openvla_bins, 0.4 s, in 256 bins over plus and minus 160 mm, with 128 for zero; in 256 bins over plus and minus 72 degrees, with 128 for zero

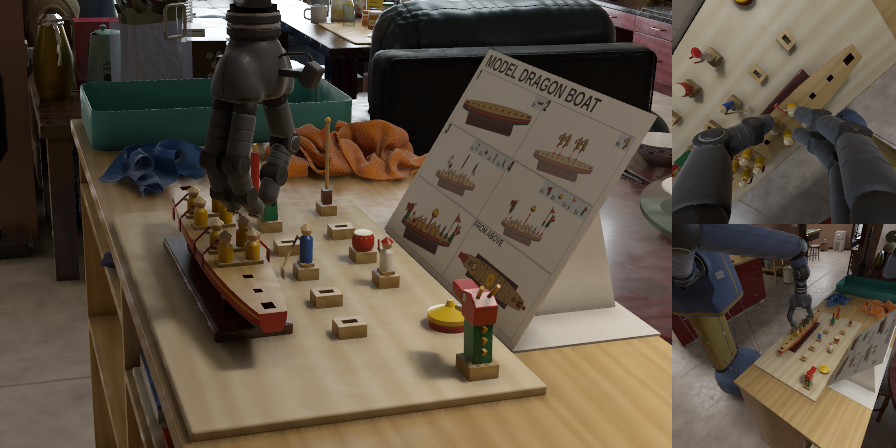R -92 -36 1240, -1 96 29, -54 24 -81, 24, tips 0 -24 176, 15 22 178, -15 23 178. Camera 525, 2 -95 -32

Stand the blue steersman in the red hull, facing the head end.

137 123 141 129 189 147 40 128 128 128 128 128 128 128 128 128
